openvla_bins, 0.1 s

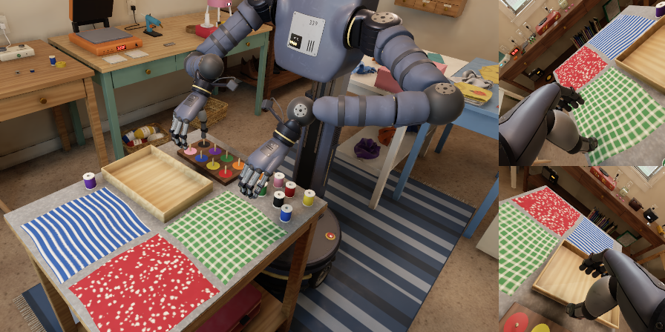R -167 -79 1068, -1 82 57, -64 43 -63, 65, tips 15 7 125, 21 87 126, 4 87 125, -12 87 122, -27 89 109. L 18 45 935, -11 76 64, 76 -35 55, 64, tips 15 -7 125, 21 -87 126, 4 -87 125, -12 -88 122, -28 -89 109. Base. Camera 1525, 7 -80 -59

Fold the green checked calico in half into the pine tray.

133 139 121 128 128 125 172 128 128 128 128 128 128 128 128 128 128 128 128 128 128 128 127 135 124 129 129 128 172 128 128 128 128 128 128 128 128 128 128 128 128 128 128 128 128 128 128
